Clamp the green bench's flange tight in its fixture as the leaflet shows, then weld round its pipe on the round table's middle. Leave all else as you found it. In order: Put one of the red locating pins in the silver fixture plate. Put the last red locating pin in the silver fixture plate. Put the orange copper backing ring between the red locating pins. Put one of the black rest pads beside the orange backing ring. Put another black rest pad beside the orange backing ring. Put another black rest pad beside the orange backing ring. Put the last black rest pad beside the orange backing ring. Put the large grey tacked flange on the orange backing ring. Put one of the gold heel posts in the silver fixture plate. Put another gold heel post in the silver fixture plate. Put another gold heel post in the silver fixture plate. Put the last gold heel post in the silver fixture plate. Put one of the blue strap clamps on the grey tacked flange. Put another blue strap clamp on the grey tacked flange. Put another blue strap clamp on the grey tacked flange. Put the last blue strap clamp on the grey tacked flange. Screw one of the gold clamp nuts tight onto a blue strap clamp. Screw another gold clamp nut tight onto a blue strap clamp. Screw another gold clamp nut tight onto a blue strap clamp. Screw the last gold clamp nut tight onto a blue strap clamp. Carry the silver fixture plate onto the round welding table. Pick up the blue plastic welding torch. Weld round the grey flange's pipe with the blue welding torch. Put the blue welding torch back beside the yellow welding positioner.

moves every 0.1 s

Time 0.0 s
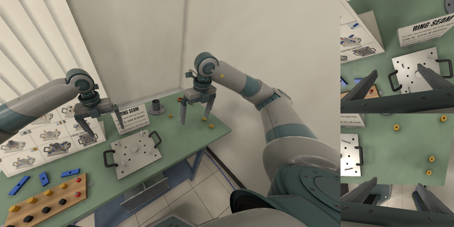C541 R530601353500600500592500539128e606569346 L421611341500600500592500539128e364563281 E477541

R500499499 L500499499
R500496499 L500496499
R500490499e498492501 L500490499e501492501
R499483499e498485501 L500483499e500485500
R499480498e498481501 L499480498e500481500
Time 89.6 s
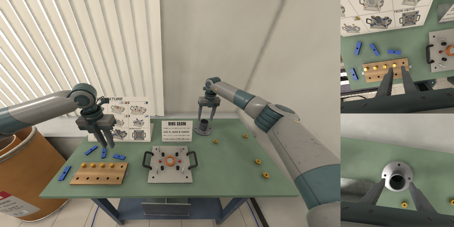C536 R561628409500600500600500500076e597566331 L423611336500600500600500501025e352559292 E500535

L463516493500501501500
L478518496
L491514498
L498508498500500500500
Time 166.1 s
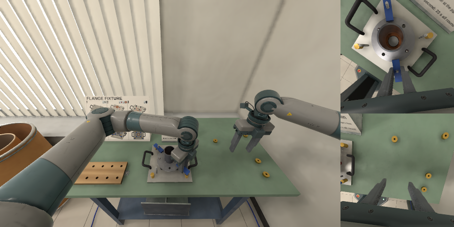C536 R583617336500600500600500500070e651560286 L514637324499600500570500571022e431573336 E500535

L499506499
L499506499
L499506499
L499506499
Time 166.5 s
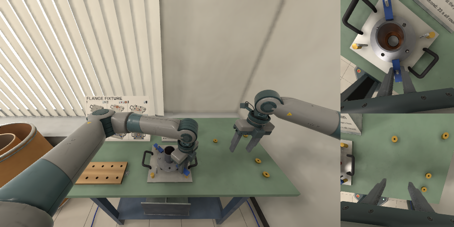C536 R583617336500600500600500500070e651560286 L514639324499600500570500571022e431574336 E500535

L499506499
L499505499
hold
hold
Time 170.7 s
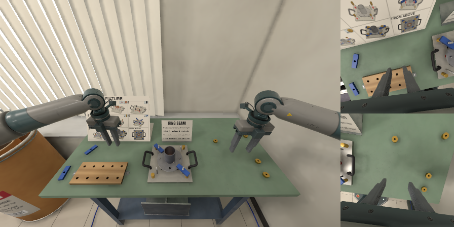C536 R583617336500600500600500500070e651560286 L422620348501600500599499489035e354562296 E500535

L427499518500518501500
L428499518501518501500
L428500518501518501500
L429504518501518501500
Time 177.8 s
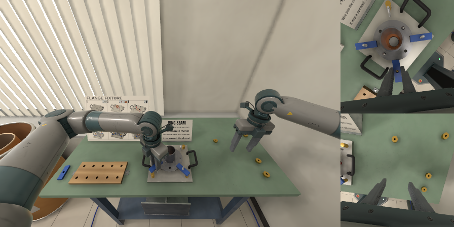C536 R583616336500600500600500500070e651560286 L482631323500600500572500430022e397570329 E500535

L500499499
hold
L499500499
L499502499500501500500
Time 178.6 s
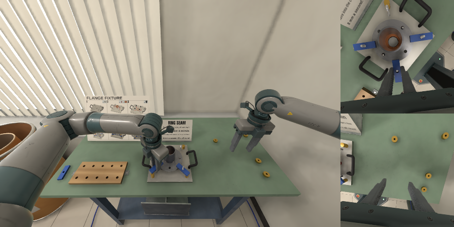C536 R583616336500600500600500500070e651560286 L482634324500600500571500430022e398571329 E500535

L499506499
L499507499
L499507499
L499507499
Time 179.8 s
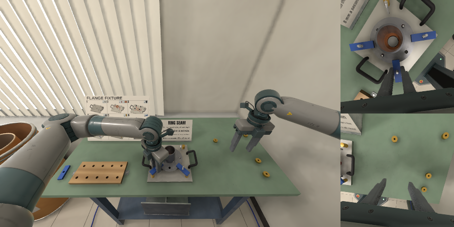C536 R583616336500600500600500500070e651560286 L482637324500600500571500430022e397574328 E500535

hold
hold
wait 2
L499499500
hold
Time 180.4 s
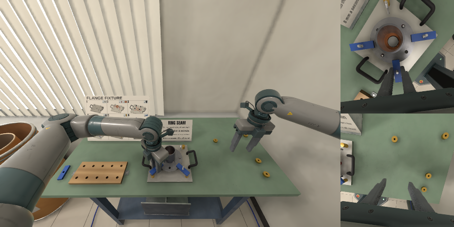C536 R583616336500600500600500500070e651560286 L482637324500600500571500430022e397574328 E500535

L498500500
L498500499
L498500498
L499500497
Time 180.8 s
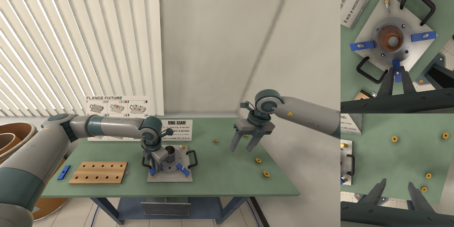C536 R583616336500600500600500500070e651560286 L482637324500600500571500430022e397574328 E500535

L499500496
L501500497
L502499498
L502499499
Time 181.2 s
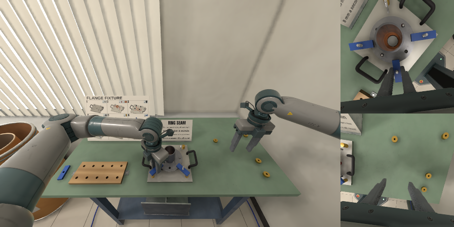C536 R583616336500600500600500500070e651560286 L482638323500600500571500430022e398574328 E500535

L502499500
L501499501
L500499501
L499500501
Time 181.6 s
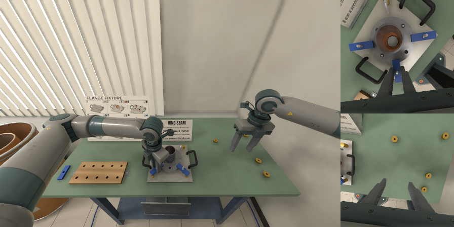C536 R583616336500600500600500500070e651560286 L482638324500600500571500430022e398574328 E500535

L499501500
L499503499
L499504499
L499505499
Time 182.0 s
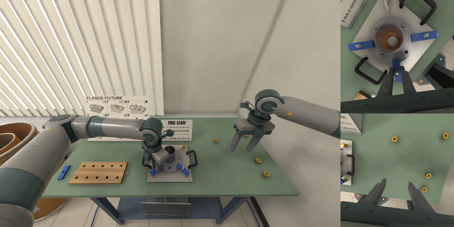C536 R583616336500600500600500500070e651560286 L482639323500600500571500430022e397575328 E500535

L499505499
L499504499
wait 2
L499499499
hold
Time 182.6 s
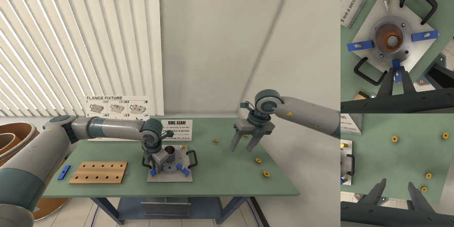C536 R583616336500600500600500500070e651560286 L482640324500600500571500430022e397576328 E500535

hold
hold
L499499499500500500514
L499499499500500500507
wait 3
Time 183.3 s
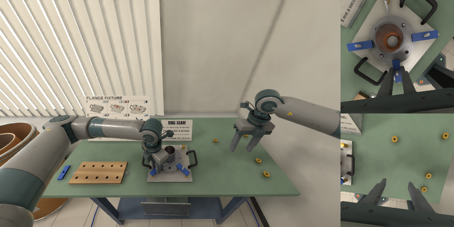C536 R583616336500600500600500500070e651560286 L482640324500600500571500430029e397576328 E500535

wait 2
L499501499
hold
L499494499
L499483499
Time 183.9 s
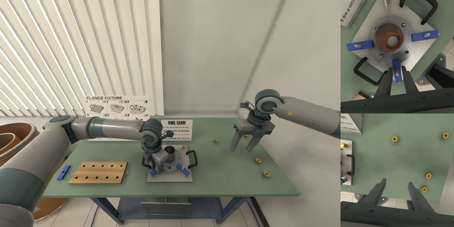C536 R583616336500600500600500500070e651560286 L482640324500600500571500430029e397576328 E500535

L495471499501497500500
L489464499501494500500
L473470499500491500500
L457480499500489500500
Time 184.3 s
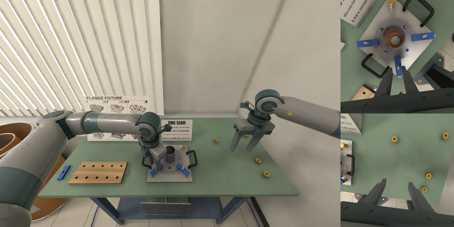C536 R583616336500600500600500500070e651560286 L479630324500600501574500433029e395570328 E500535

L442491499500487500500
L434497499500486500500
L430499500500485500500
L428499500499485500500
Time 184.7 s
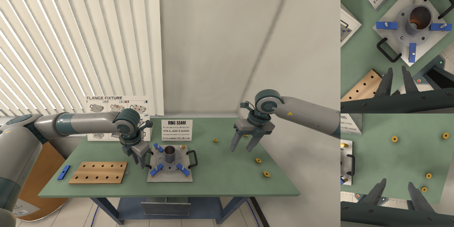C536 R583616336500600500600500500070e651560286 L460628324501600501583500445029e376568317 E500535

L428499500499485501500
L428499499500485501503
L428499499500485501500e447491441
L428500499500485501500e451491439
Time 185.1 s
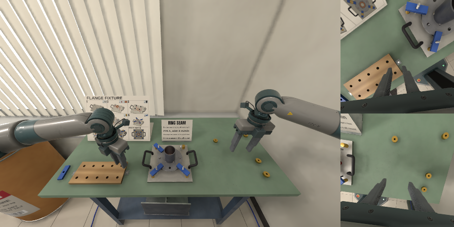C536 R583616336500600500600500500070e651560286 L438628324500600500591500459032e357566299 E500535

L427500499500485501500e455489437
L428500499500484500500
L428499500500484500500
L428499500500485500500
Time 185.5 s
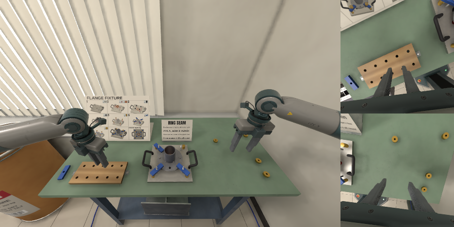C536 R583616336500600500600500500070e651560286 L415629324501600500597499476032e343563278 E500535

L428499500500485501500
L428499499500485501500
L428499500501485501500
L429499500501485501500
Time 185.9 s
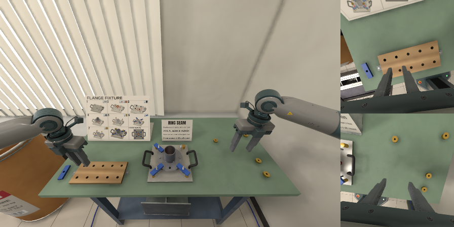C536 R583616336500600500600500500070e652560286 L392629324501600500600499492032e336561260 E500535

L429500500501485501500
L430502499500485501500
L438513499500486501500
L450525499500489501500
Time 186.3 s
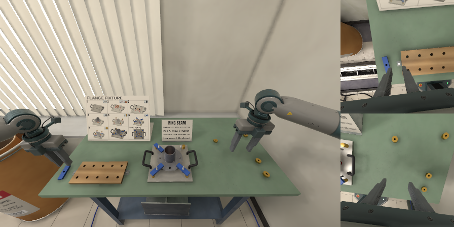C536 R583616336500600500600500500070e652560286 L370630325501600500600499508032e333559248 E500535

L468532499500493501500
L482530499
L493520499
L499510499
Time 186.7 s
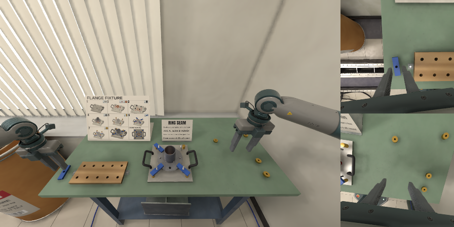C536 R583616336500600500600500500070e652560286 L362639324500600499599500514032e333559245 E500535

hold
hold
hold
L499508499501500500506
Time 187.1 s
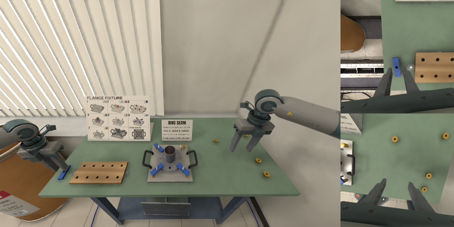C536 R583616336500600500600500500070e652560286 L362640324500600500599500515032e333560245 E500535

L498517499501499500500
L498524499
L499524499500499500493
L500516500
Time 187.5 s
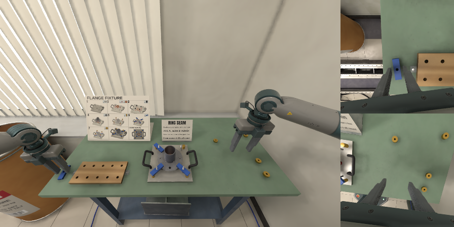C536 R583616336500600500600500500070e652560286 L361647325500600500599500515031e333561246 E500535

L500508499
hold
L501500499500500500496
hold
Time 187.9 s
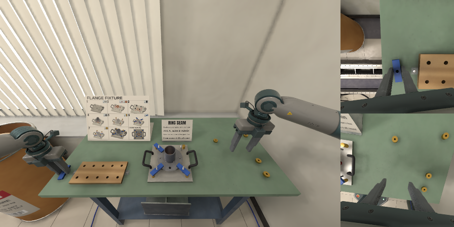C536 R583616336500600500600500500070e652560286 L361649324500600500599500516027e333561246 E500535

L500499499500500500473
hold
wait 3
L501498499
L501497499
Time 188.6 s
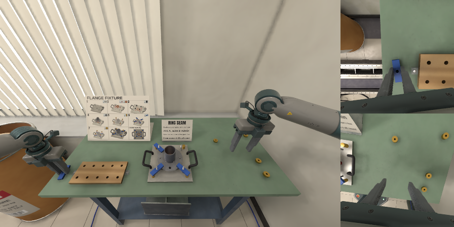C536 R583616336500600500600500500070e652560286 L361649324500600500599500516022e333561246 E500535

L501490499
L501482499500501500500
L501470500500503500500
L501459500500505500500
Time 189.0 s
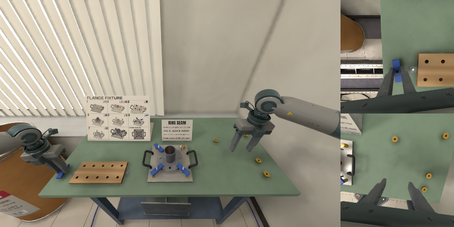C536 R583616336500600500600500500070e652560286 L361645324500600500599500515022e333560246 E500535

L503446500500507500500
L509437501500510500500
L524438503500512500500
L539446507500513500500e503495526
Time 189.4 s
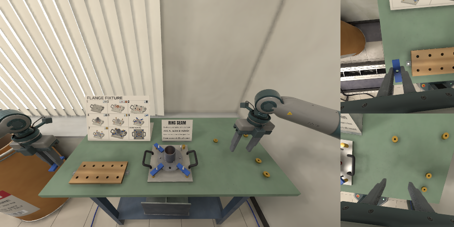C536 R583616336500600500600500500070e652560286 L363627325500600500600500505022e333558245 E500535

L555462510500513500500e506498538
L564477513500513500500e510500547
L570489513499512500500e512503552
L572495513499511500500e517504558
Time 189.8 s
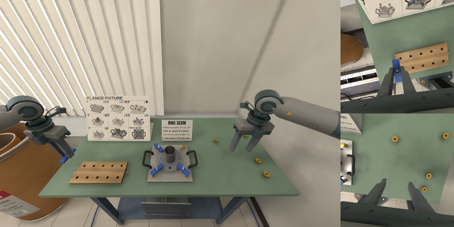C536 R583616336500600500600500500070e651560286 L382618329500600500600500491022e335558258 E500535

L573498513500511500500
L573499514500511500500
L573499513500511499500
L573499514500511499500
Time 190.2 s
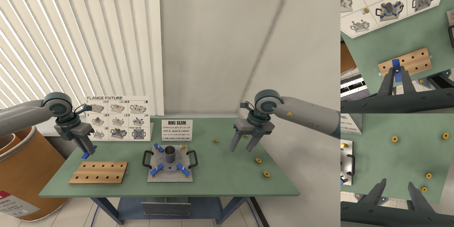C536 R583616336500600500600500500070e651560286 L404618334499600500598501479022e343560277 E500535

L573499513500510499500e538505563
L573499514500510499500e541501562
L573499514500510499500e546501561
L573499514501511500500
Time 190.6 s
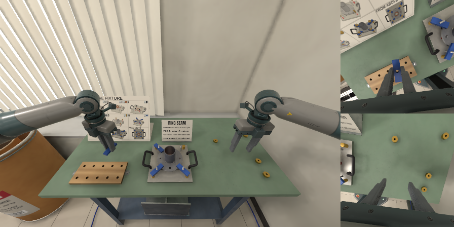C536 R583616336500600500600500500070e651560286 L427618339500600499595500468022e355560297 E500535

L573498514501511500500
L573499513501511500500
L573499513500511499500
L573499513500511499500
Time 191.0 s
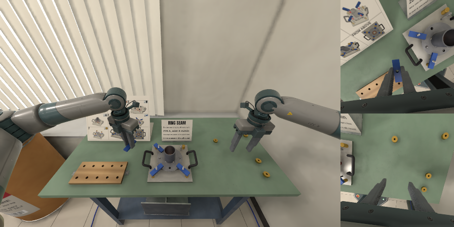C536 R583616336500600500600500500070e651560286 L451618343499600500590501457022e372561314 E500535

L572498513500511499500
L572498513501511499500e566498538
L572498514501510499500e567496534
L572499514501510499500
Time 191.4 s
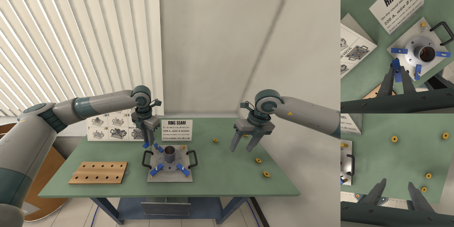C536 R583616336500600500600500500070e651560286 L474617348500600500584500446022e392561327 E500535

L572499514501511499500
L572499513501511500500
L571501513501511500500
L569506513501511499500
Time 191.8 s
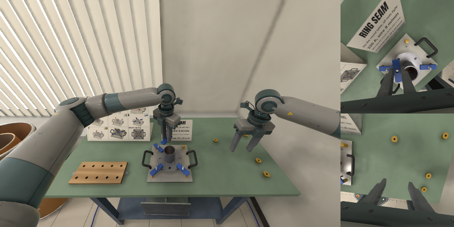C536 R583616336500600500600500500070e651560286 L497617353499600500577500437022e415560335 E500535

L558520511501509499500
L545534508501507499500
L527538505
L513533502
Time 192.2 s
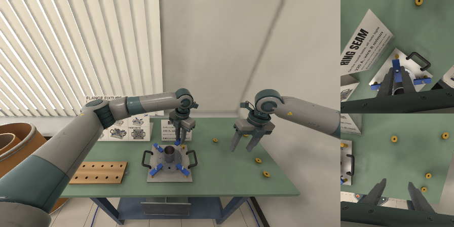C536 R583616336500600500600500500070e651560286 L513626356499600500571500430022e431565337 E500535

L503520500
hold
hold
L499500499
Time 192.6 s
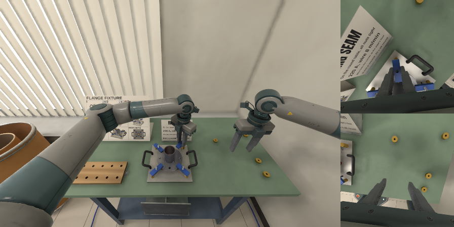C536 R583616336500600500600500500070e651560286 L514631356500600500571500430022e432568337 E500535

hold
hold
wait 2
L497499499
hold
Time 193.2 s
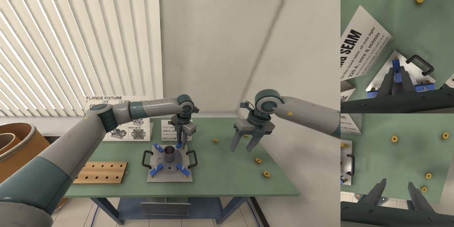C536 R583616336500600500600500500070e651560286 L514631356500600500571500430022e432568337 E500535

hold
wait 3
L499500499
L499503499
L499505499
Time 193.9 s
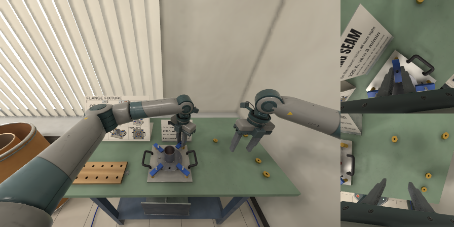C536 R583616336500600500600500500070e651560286 L514632357500600500571500430022e431569337 E500535

L499506499e501501500
L499506499
L499505499
L499505499
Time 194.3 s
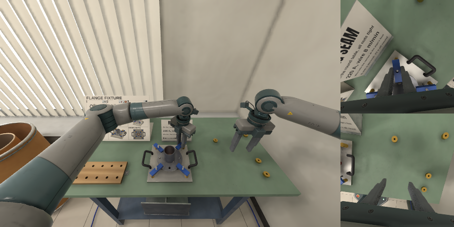C536 R583616336500600500600500500070e651560286 L514634356500600500571500430022e431569337 E500535

L498506499
L498506499
L499506499
L499506499
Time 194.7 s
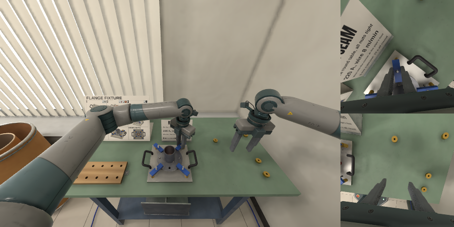C536 R583616336500600500600500500070e651560286 L514636356500600500571500430022e431570337 E500535

L499506499
L499506498
L499507498
L499509498
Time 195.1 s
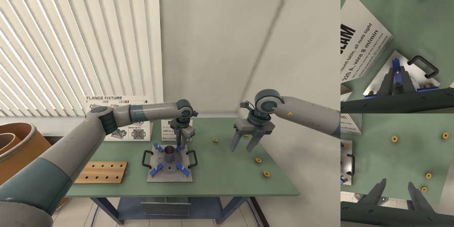C536 R583616336500600500600500500070e651560286 L514637357500600501571500430022e431571337 E500535

L499499499
hold
hold
hold
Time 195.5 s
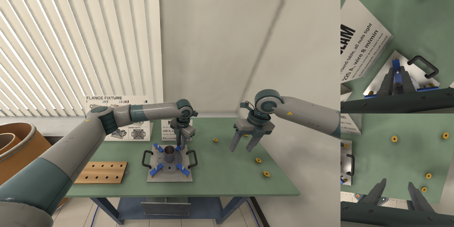C536 R583616336500600500600500500070e651560286 L514637357500600500571500430022e431571337 E500535

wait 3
L499499499
L499499500
L498499500
L498500499
L497500498
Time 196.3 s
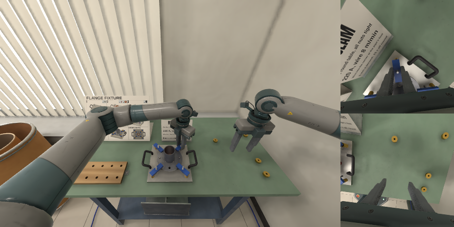C536 R583616336500600500600500500070e651560286 L514637357500600500571500430022e431571337 E500535

hold
L498500497
L500500497
hold
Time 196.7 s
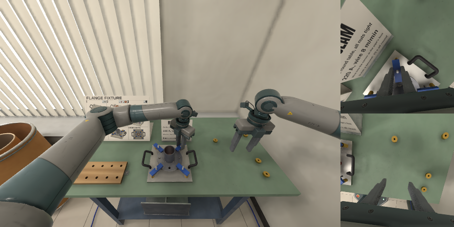C536 R583616336500600500600500500070e651560286 L514637356500600501571500430022e430571337 E500535

L501500498
L501500499
L501500500
L500500501
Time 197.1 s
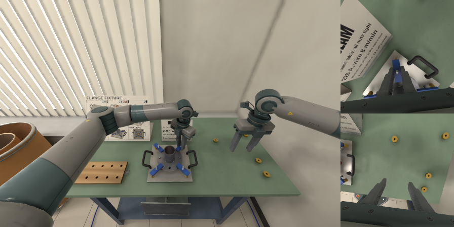C536 R583616336500600500600500500070e651560286 L514638356500600500571500430022e431571337 E500535

L499500501
L498501500
L498502499
L498504498
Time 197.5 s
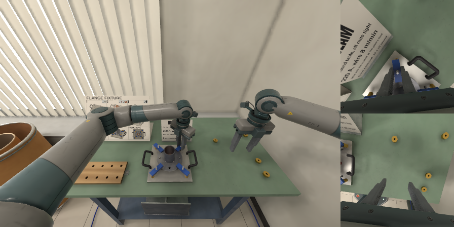C536 R583616336500600500600500500070e651560286 L514638357500600500571500430022e431572337 E500535

L498504498
L499505498
L499504499
hold
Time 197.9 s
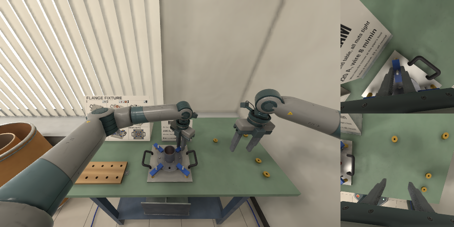C536 R583616336500600500600500500070e651560286 L514640357500600500571500430022e431573336 E500535

L499502499
hold
hold
L499499499
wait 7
